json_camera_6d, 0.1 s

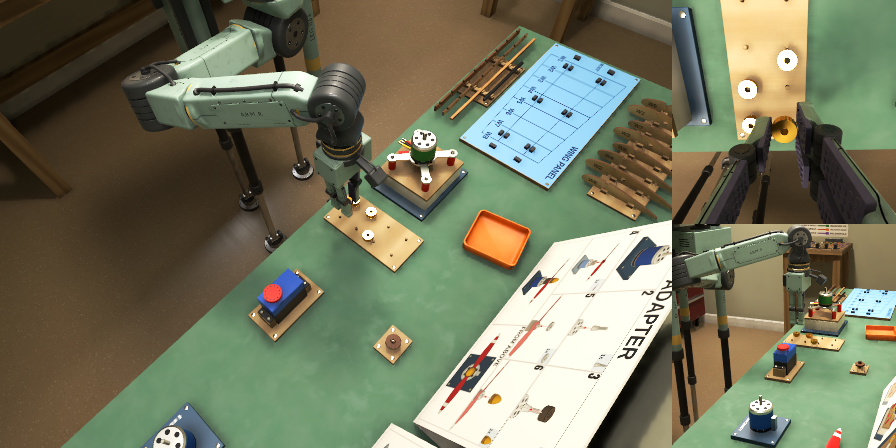R 21 -46 852, 8 53 85, -70 64 -33, 21. Camera 1648, -8 -53 -85
{"arm": {"position": [0.021, -0.046, 0.852], "rotation": [0.713, 0.562, -0.419, -0.696, 0.637, -0.331], "gripper": 0.021}}

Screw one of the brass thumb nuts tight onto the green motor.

{"arm": {"position": [0.033, -0.088, 0.833], "rotation": [0.795, 0.482, -0.369, -0.602, 0.700, -0.383], "gripper": 0.015}}
